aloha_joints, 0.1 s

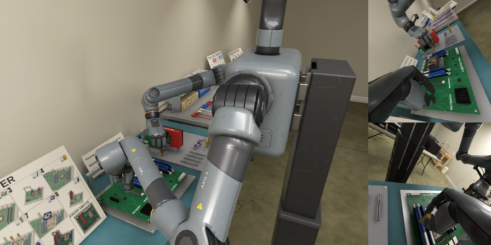R joints 48 51 -60 99 105 -77 -83, 460 -110 113, -2 0 -100, -65 76 1, 0, tips 16 35 123, 25 59 125, 6 45 63, -14 43 57. L joints -4 43 -19 127 56 -69 -27, 432 171 117, 0 0 -100, -46 89 0, 0, tips 17 -36 124, 24 -56 125, 6 -44 75, -13 -40 67. Torso joints 781. Base. Camera -33 741 702, 37 -83 -43, -91 -41 0
[-0.066, 0.751, -0.328, 2.218, 0.982, -1.211, -0.476, 0.00, 0.017, -0.036, 0.124, 0.024, -0.056, 0.125, 0.006, -0.044, 0.075, -0.013, -0.040, 0.067, 0.841, 0.893, -1.052, 1.724, 1.833, -1.352, -1.456, 0.00, 0.016, 0.035, 0.123, 0.025, 0.059, 0.125, 0.006, 0.045, 0.063, -0.014, 0.043, 0.057, 0.781, 0.000, 0.000, 0.000]

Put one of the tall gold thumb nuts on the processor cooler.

[-0.066, 0.751, -0.326, 2.219, 0.984, -1.212, -0.476, 0.00, 0.017, -0.036, 0.124, 0.024, -0.056, 0.125, 0.006, -0.044, 0.076, -0.013, -0.040, 0.067, 0.927, 0.768, -1.074, 1.617, 1.827, -1.357, -1.415, 0.00, 0.020, 0.050, 0.118, 0.024, 0.044, 0.118, 0.006, 0.045, 0.063, -0.013, 0.043, 0.057, 0.780, 0.000, 0.000, 0.000]
